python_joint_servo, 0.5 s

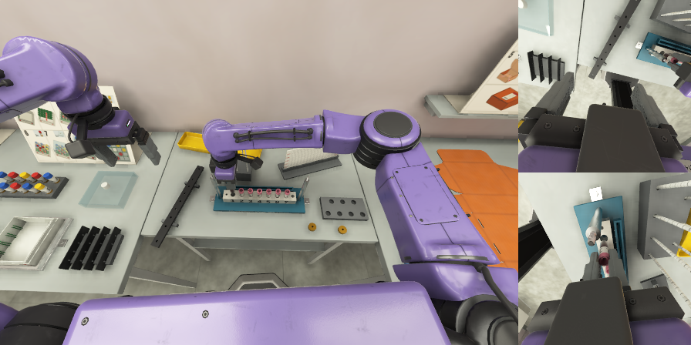R joints 96 6 79 89 -55 -96 24, 439 72 119, 0 0 -100, 100 -8 0, 17. L joints 152 64 45 118 -27 -111 81, 415 284 291, 0 0 -100, 0 -100 0, 94. Torso joints 804. Base. Head -3 56. Camera 121 -3 648, 56 -3 -83, -5 -100 0
right.servo_j([1.677, 0.110, 1.375, 1.550, -0.955, -1.667, 0.428])
right.gripper.move(0.017)
left.servo_j([2.652, 1.119, 0.790, 2.062, -0.472, -1.945, 1.407])
left.gripper.move(0.094)
torso.move(0.804)
base.move(0.000, 0.000, 0.000)
head.move(-0.048, 0.979)

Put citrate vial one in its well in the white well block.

right.servo_j([1.639, 0.105, 1.357, 1.543, -1.009, -1.631, 0.417])
right.gripper.move(0.012)
left.servo_j([2.649, 1.121, 0.790, 2.064, -0.476, -1.942, 1.405])
torso.move(0.805)
head.move(-0.047, 0.978)
